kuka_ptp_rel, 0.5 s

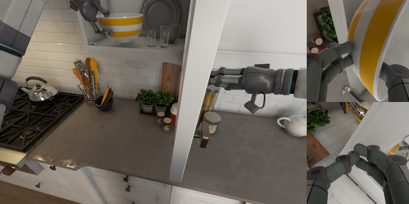R joints 46 45 -20 117 -93 62 125, 491 -80 1447, 49 81 -32, -48 56 68, 0, tips 0 -6 144, 12 2 146, -12 2 146. L joints 96 45 -46 66 -111 89 2, 685 346 1556, 70 -16 -70, 68 -14 72, 2, tips 0 6 145, 12 -14 146, -12 -12 147. Torso joints 445. Camera 83 20 1642, 79 17 -59, 21 -98 0

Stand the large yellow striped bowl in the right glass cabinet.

R: PTP_REL {A1 0.00, A2 0.08, A3 0.06, A4 0.25, A5 -0.04, A6 0.01, A7 0.19}
L: PTP_REL {A1 2.92, A2 -9.39, A3 -2.36, A4 -18.49, A5 -5.63, A6 -7.91, A7 -4.19}
L: GRIP(0.5)
